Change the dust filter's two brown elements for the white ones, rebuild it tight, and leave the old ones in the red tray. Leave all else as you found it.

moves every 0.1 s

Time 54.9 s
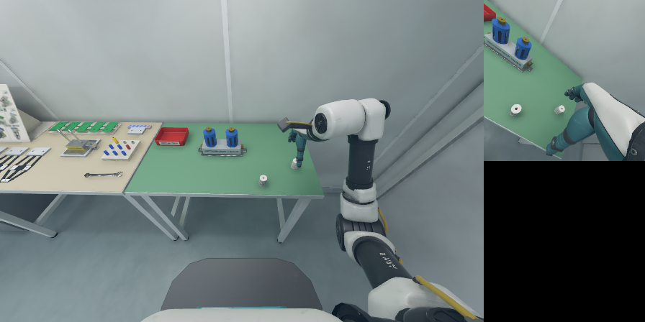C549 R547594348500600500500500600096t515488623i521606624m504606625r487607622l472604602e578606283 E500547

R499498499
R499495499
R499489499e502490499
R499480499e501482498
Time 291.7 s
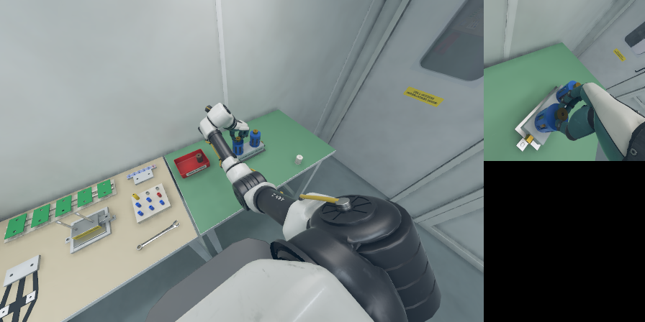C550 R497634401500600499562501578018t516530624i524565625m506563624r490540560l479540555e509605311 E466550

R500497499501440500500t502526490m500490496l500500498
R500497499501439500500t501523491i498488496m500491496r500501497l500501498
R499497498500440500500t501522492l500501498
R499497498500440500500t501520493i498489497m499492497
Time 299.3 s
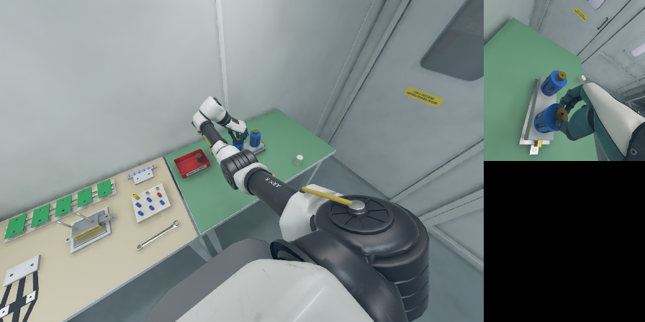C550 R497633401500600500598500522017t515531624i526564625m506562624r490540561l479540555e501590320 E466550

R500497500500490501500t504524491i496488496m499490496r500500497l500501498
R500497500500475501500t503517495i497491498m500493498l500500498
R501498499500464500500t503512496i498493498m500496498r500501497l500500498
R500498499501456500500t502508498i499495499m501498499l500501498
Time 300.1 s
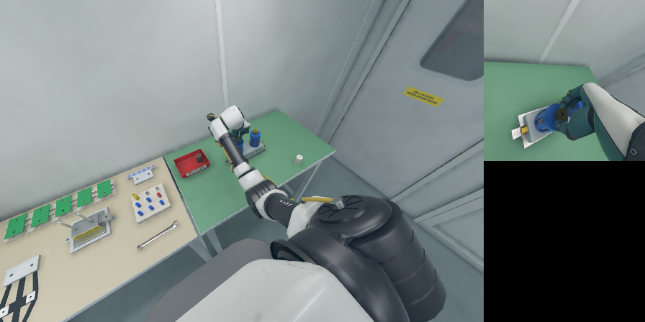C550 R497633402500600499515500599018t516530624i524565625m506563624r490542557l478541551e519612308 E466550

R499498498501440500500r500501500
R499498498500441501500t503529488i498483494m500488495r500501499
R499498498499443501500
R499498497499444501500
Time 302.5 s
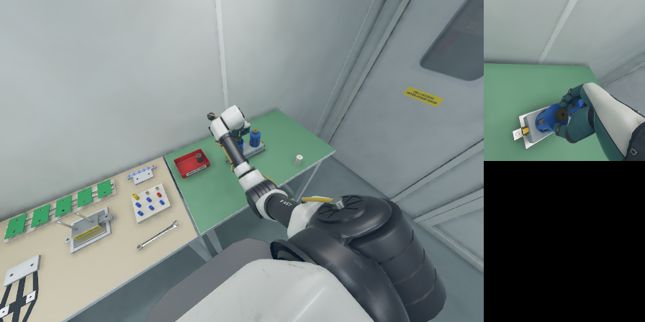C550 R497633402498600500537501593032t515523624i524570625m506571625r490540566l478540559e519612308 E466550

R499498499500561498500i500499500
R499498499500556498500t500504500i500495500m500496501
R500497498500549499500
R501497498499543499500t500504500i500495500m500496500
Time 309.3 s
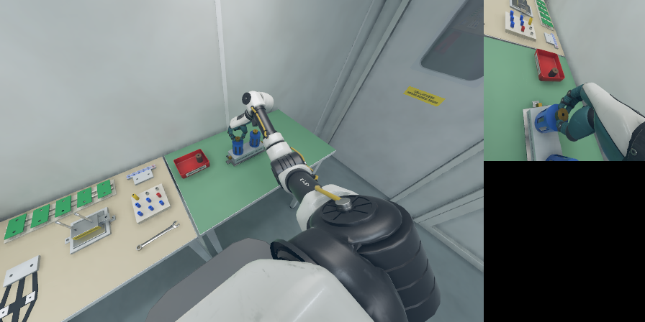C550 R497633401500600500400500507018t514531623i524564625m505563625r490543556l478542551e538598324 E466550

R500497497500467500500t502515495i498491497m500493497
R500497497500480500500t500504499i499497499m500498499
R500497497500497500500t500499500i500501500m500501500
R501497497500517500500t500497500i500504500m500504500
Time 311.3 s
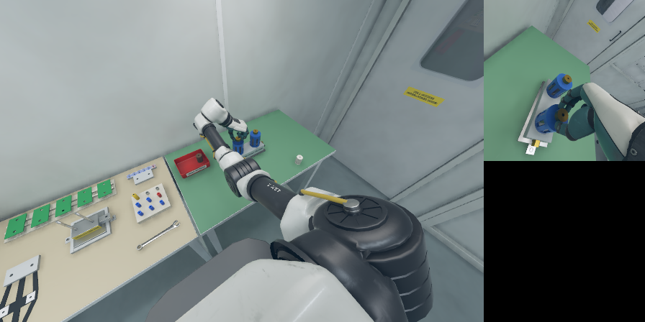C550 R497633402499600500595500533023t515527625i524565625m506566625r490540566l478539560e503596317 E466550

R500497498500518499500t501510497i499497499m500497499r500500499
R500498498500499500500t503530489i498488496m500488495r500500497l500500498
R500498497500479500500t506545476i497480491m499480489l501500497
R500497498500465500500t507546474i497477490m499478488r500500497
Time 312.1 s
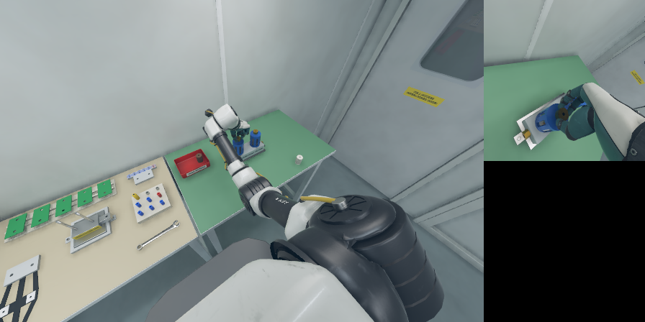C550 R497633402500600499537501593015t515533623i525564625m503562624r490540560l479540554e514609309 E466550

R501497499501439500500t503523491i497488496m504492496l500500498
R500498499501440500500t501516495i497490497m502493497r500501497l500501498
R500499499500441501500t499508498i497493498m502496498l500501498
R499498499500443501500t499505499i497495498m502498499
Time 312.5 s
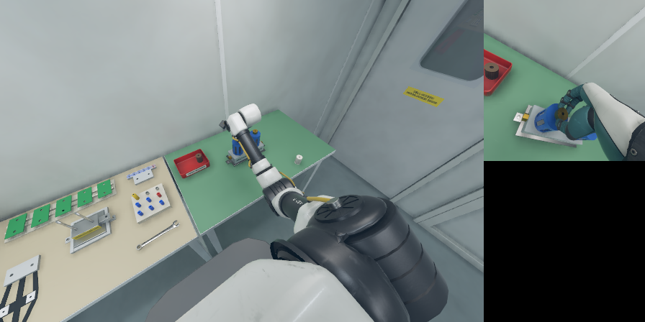C550 R497633402501600500454501589018t515531624i525565625m505563625r491541557l478541552e533613310 E466550

R499498498500444501500r499501499l500501499
R499498498500446501500t500510497i497491497m501495498r499502499
R500498498499447501500t501518494i498488496m501491496
R500498498499452501500t503528489i497484495m501487494
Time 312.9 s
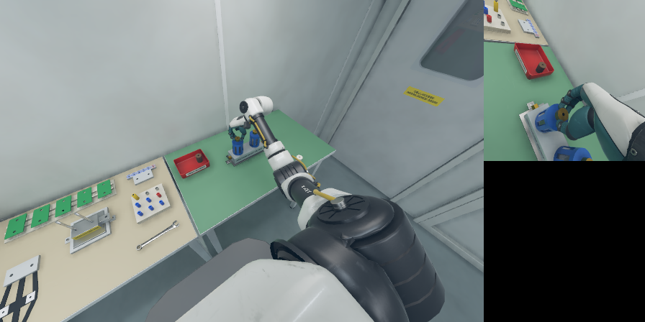C550 R496633401501600500405501532018t514531624i524564625m505564625r490542556l478542551e541603320 E466550

R500497498499457501500t504530487i497483494m500485493r500501500
R500497498500462501500t505530487
R500496498500468501500t506532485i496482493m500483492
R500495498500482500500t506532486
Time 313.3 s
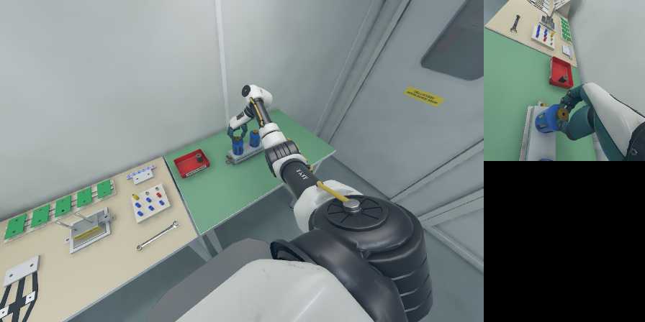C550 R497633401500600500401500483017t513532623i524564625m505564625r490543556l478542551e533590330 E466550

R499495498t505530487m501484493
R500496497t504528488i497484495m501486494
Rt504526489i498486495m500488494
Rt504524491i498487496m500489495
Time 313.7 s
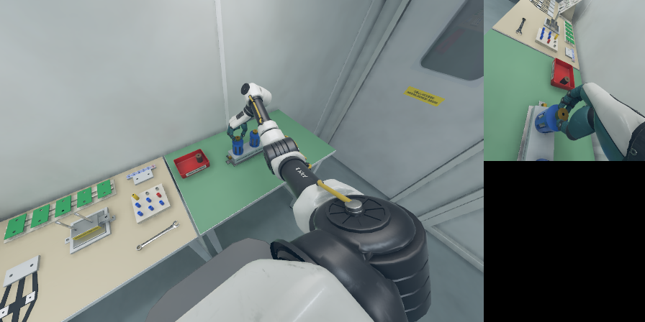C550 R497632401500600500402500481017t514532623i525564625m505564625r490543556l478542551e531588331 E466550

Rt504521493i497488496
R499497498t503519493i497487495
R499488497500503500500i497487496m501490496
R500476497500507500500
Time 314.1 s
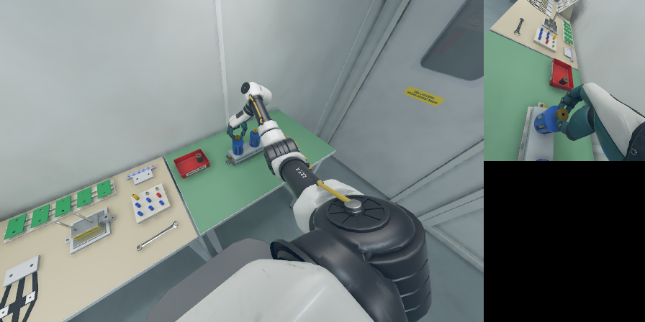C550 R497630401500600500401500484018t514531624i524564625m505564625r490543556l478542551e532588331 E466550

R497475492501510500500t504524491i497486495m501488495
R492481486501513500500t504527489i497484494m500487494
R485499477500519500500
R480516471500524500500
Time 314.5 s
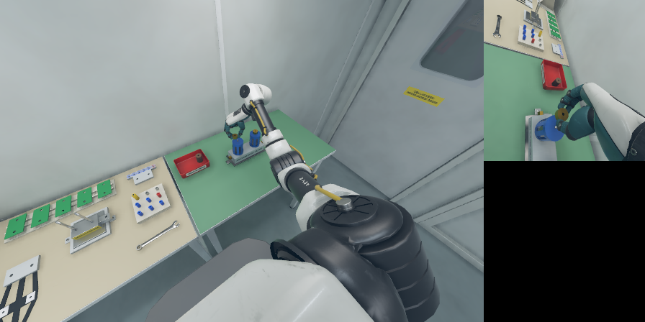C550 R492626395501600500400501507017t514532623i525564625m505564625r490543556l478542551e538597325 E466550

R476532466499528501500
R476540466500530501500
R477544468500532500500t504526490
R478547468500533500500
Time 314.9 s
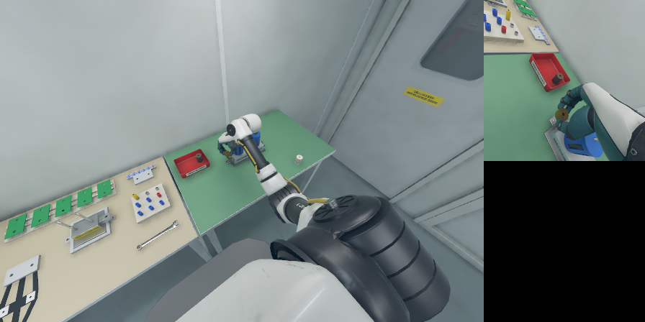C550 R483643382500600500413500549017t515531624i525563625m505564625r490543556l478542551e537616306 E466550

R480545471500531500500t503525491
R483543475501528500500
R488536483501521499500t503523491i496486495m501488495
R493530490500513499500
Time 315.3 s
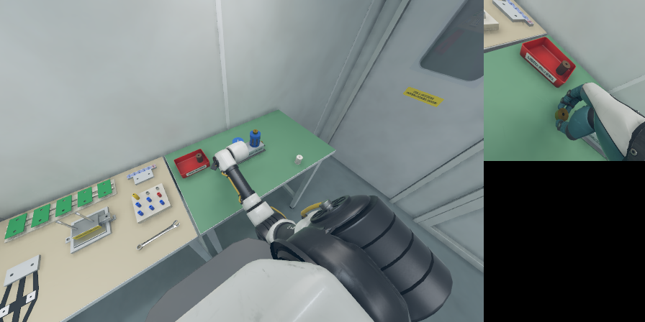C550 R477660374500600500436500577018t515531624i524564625m506564625r490543556l478542551e527625286 E466550

R497521496500506499500t503523492m500489496
R499515498t502520493i498488496m500491496
R500507499t501509498i499495499m500496499
R500502499t500499500i500501500m501501500
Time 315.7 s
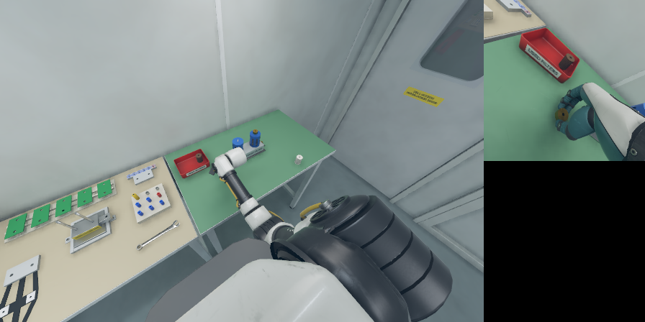C550 R477666373500600500438500579019t515530624i525564625m506564625r490543556l478542551e525626283 E466550

R499499499500499500500t500497500i500503500m500503500
Rt500496500i500505500m500505500
Rt500494500i499506500m500506500r500499502l500499501
Rt500495500i499504500r500498506l501498505
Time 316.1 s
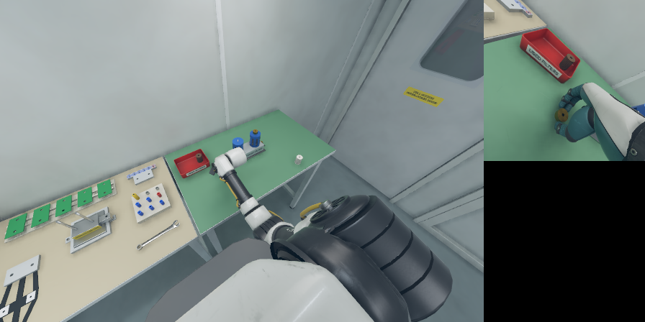C550 R477666373500600500438500578030t515525624i524570625m506570625r490542557l478541552e525626283 E466550

Rm501502500r500499505l500499504
Rr500499503l500499503
Rr500500502l500500502
R500499499r500500502
Rr500500502l501500502
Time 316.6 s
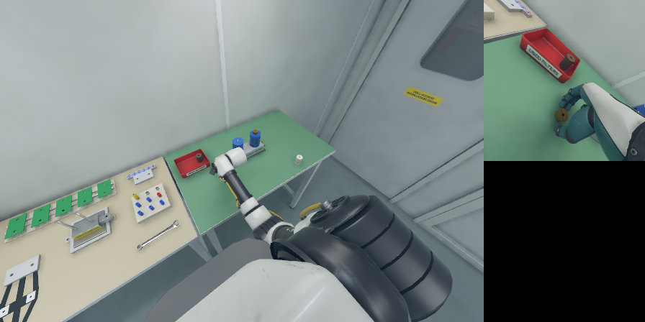C550 R477666373500600500438500578033t515523624i524571625m507571625r490541563l478540557e525626283 E466550

Rr500500502
Rr500500502l500500502
Rr500500502
Rl500500501
R499496499t500490500i500510500m500510500r500499501
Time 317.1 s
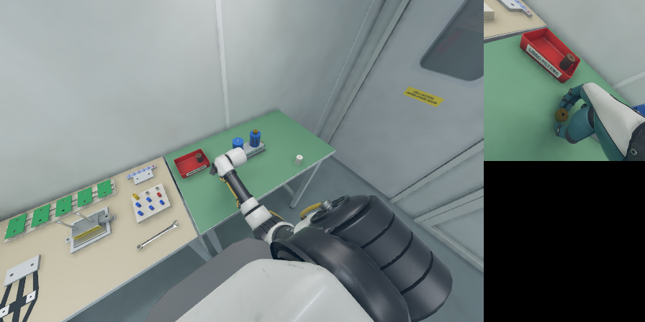C550 R477666373500600500438500578034t515522624i524571625m507571625r490541566l478540559e525626283 E466550

R499489499t500482500i500518500m500518500
R500481500
R502477502
R504476505
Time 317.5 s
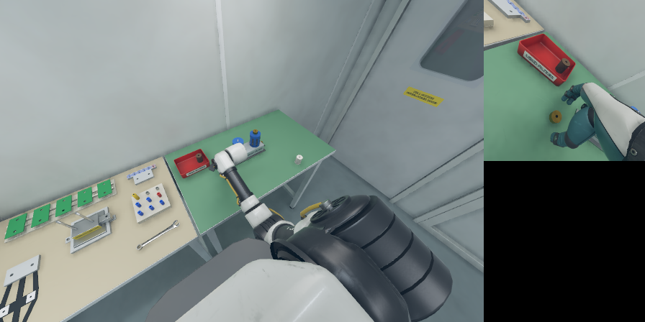C550 R477659374500600500438500578068t515505624i524589625m507589625r490540566l478540559e525625284 E466550

R505476508
R507474511
R511470515
R513465519
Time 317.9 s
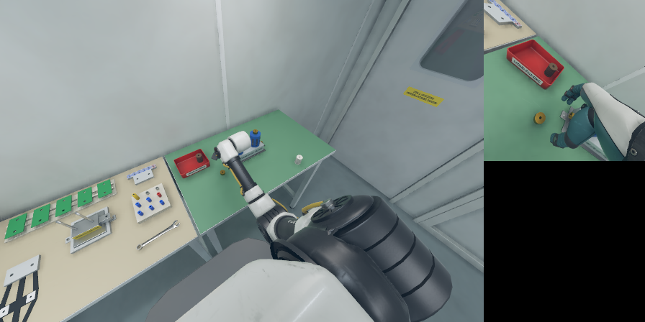C550 R481648380500600500438500578069t515504624i524589625m507589625r490540566l478540559e528623291 E466550

R514465520
R514466521
R515467521
R515469522
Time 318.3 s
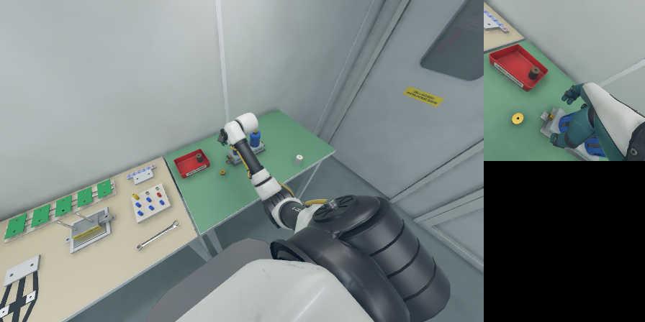C550 R487635389500600500438500578069t515504624i524589625m507589625r490540566l478540559e533618303 E466550

R516473522
R515479521501501500500
R514485519
R511492516
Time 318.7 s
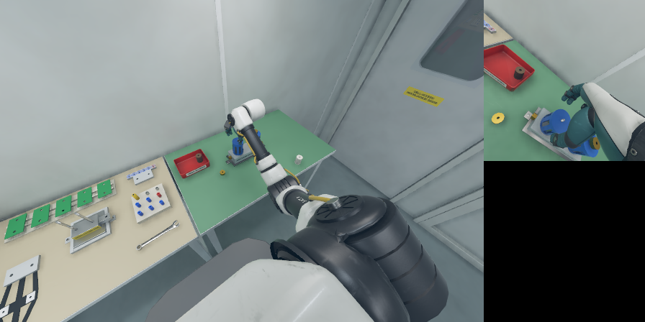C550 R494628398500600500438500579069t515504624i524589625m507589625r490540566l478540559e537611311 E466550

R510500513500500500500
R507508509
R504516505
R501520501
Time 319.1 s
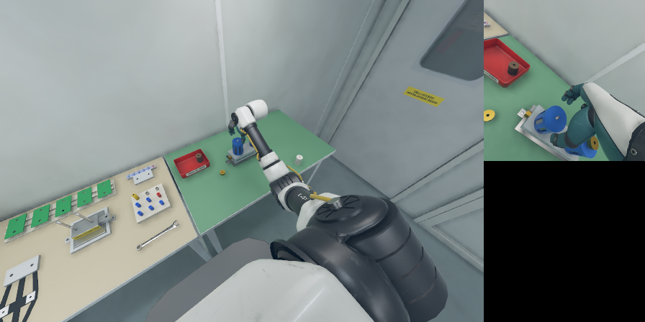C550 R496633402500600500438500579069t515504624i524589625m507589625r490540566l478540559e538609313 E466550

R500519498
R499515498t500511500i500489500m500490500
R499511499t500514500i500487500m500488500
R500508499i500489500m500489500
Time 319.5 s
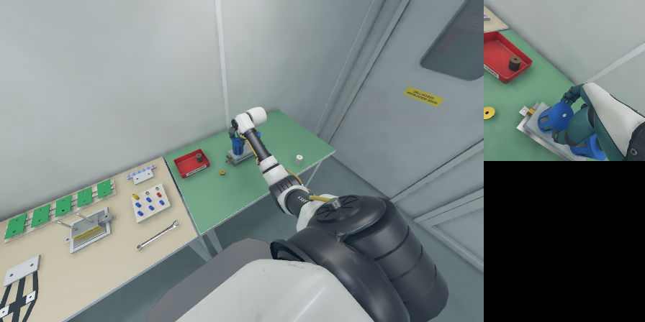C550 R496639402500600500438500579054t514512624i524580625m507581625r490540566l478540559e538611312 E466550

Rt501504500i499500500m499500500
Rt501512499i499497500m500498499r500500497l501500498
Rt502520497i499493499m500494498
Ri500491499r500500497l501500497
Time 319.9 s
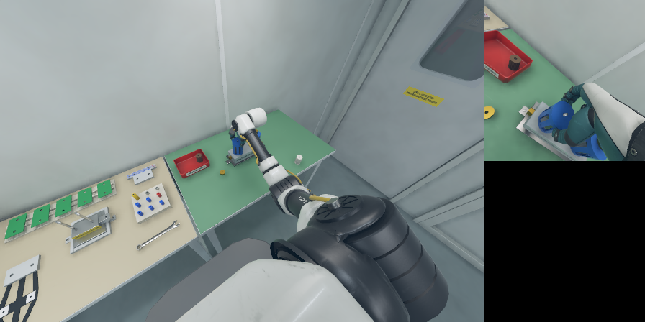C550 R496640402500600500438500579052t515513624i524581625m506581625r490540564l479540557e538611312 E466550

Rt501521497i499488499m500490498r500500497
R499488498r500500497l500500498
R499474498r500500497l500500498
R499460499r500500497l500501498
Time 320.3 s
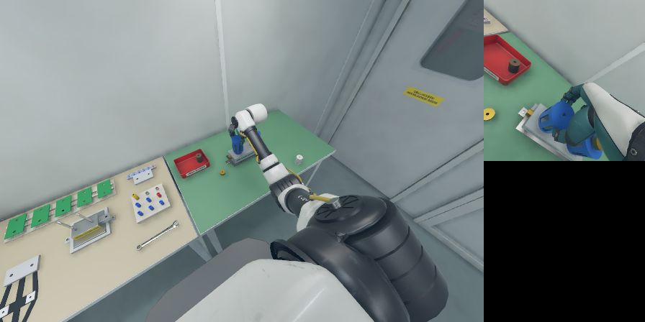C550 R496633402500600500438500579052t514513624i524580625m506580625r490540560l479540554e538611312 E466550

R500454499
R500451496t502521497r500501497l500501498
R500451492
R502463481
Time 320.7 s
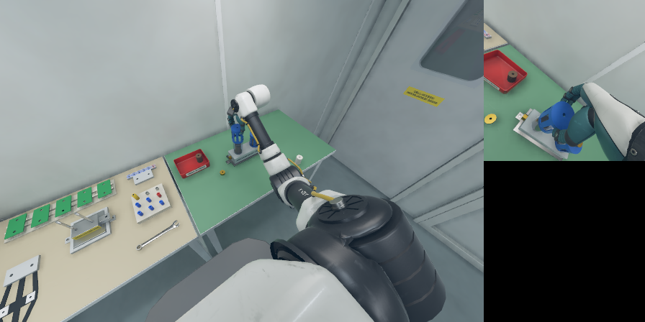C550 R496614400500600501438499579052t514513624i524580625m506580625r490541557l478541552e538606317 E466550

R505478469r500501499l500501499
R514502462
R524521462
R532538470r499502499l500500499
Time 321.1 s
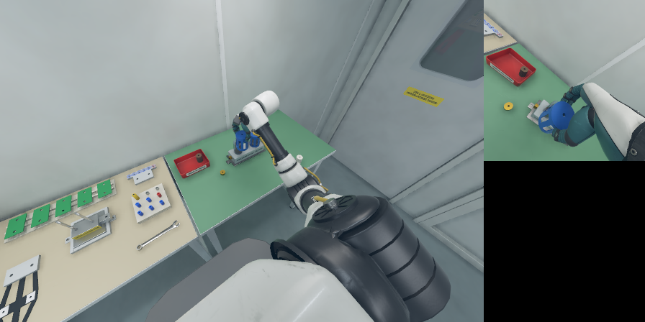C550 R504618386500600501438500579052t515513624i524580625m506580625r490541557l478542551e552610311 E466550

R535547481
R533552493
R530555499
R520549501
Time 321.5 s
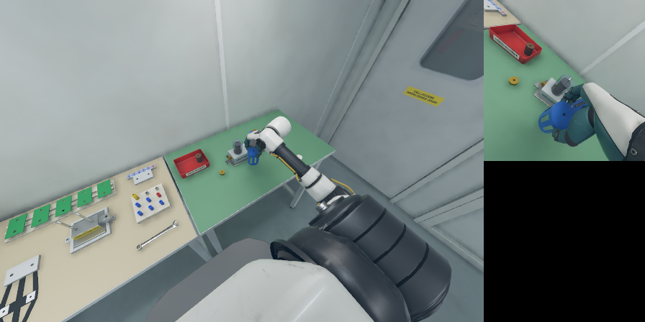C550 R517640383500600500438500579052t515513624i524580625m506580625r490543556l478542551e573609300 E466550

R510541501
R502529500
R500519500t501518498i499490499m500492499
R500509500t500507500i500496500m500497500
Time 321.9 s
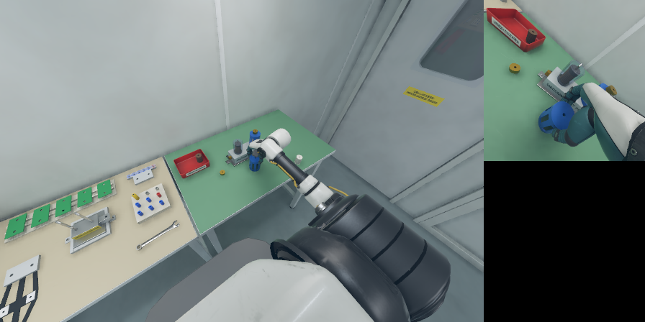C550 R519652384500600500438500579052t514513624i524580625m506581625r490543556l478542551e573612296 E466550

R500502499500499500500t500499500i500501500m500501500
Rt501498500i500503500m500503500
Rt500496500i500505500m500504500
R499500499t500494500i500506500m500506500r500499504l500499503
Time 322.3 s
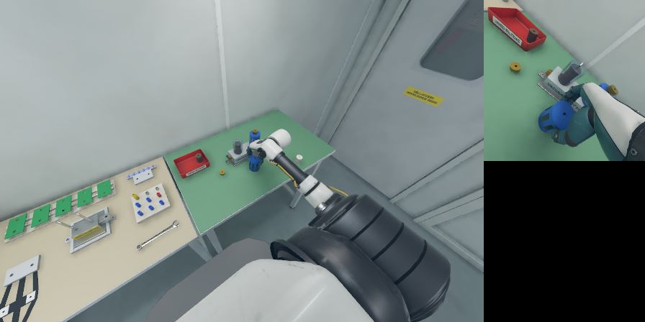C550 R519652384500600500437500578060t514510624i524585626m507584625r490543556l478542551e572612295 E466550

Ri500504500
Rt501498500i500501500m500501500r500498507l501498506
Rl501499503
R499497499r500501503l500500503
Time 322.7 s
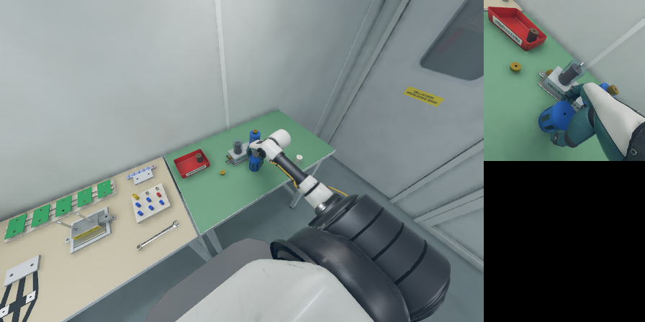C550 R519652384500600500438500578065t515507624i524587626m507587625r490541563l478540556e572612295 E466550

R499487499r500500502l500500502
R499475500t500502500i500498500m500499500r500499503l501499503
R499466508t500505500m500498500r500499502l501499502
R498464518t500501500m500499500
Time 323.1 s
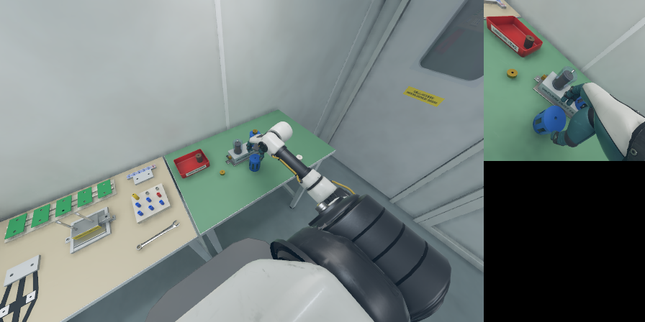C550 R518642386500600500438500578061t515509624i524585626m506586625r490540566l479539559e574609299 E466550

R491463530
R482464540500501500500
R468470537
R456478527
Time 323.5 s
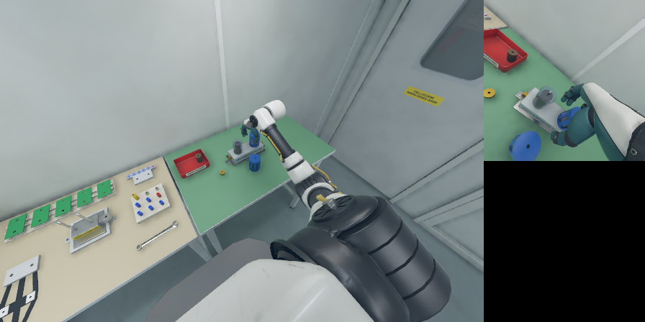C550 R509630400499600499438500579062t515508624i524585626m506585625r490540566l479539559e558607311 E466550

R454492512
R460505500
R476518495
R491526497t500503500i500497500m500497500
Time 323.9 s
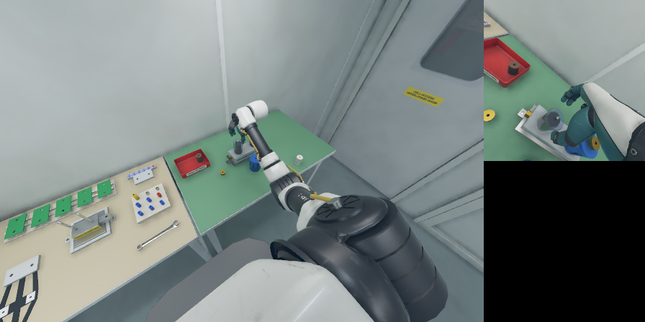C550 R496633402500600500438500579062t515508624i524585626m506585625r490540566l479539559e539610313 E466550

R500525499t500512500i500489500m500488500
R501518499i500489500m500488500
R499508498t500502500i500497500m500497500
R499503498t500504499i499500499m500500499
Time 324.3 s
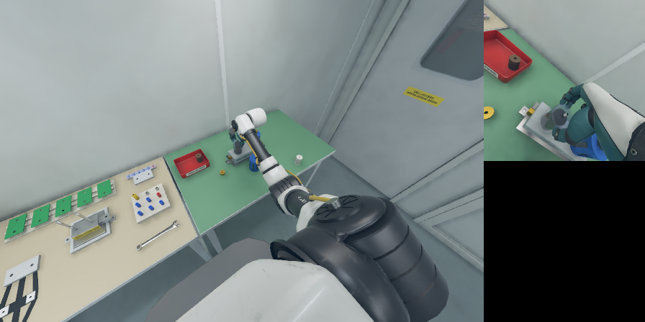C550 R496640402500600500438500579048t515514625i524578626m506577625r490540566l479539559e538611311 E466550

Rt501512498i499497499m500498499r500500497l500500498
Rt502517497i499494499m500494498l501500497
Rr500500497
R499494499t501517497i500491499m500491498r500500497l501501497
